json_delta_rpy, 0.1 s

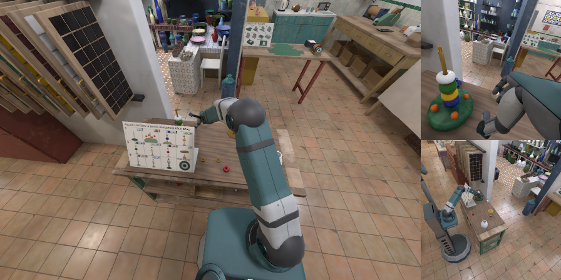R 662 349 188, 3 48 -87, 99 -11 -3, 28, tips 16 17 107, 16 77 107, 6 43 74. Base. Head 7 52. Camera 15 182 847, 61 7 -79, 12 -99 0

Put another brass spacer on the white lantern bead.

{"arm": {"position": {"x": -13.9, "y": -17.8, "z": -7.6}, "rotation": {"roll": 0.4, "pitch": -0.3, "yaw": -1.1}, "grip": 0.27, "index": {"index_x": 0.2, "index_y": 0.9, "index_z": 0.2}}}
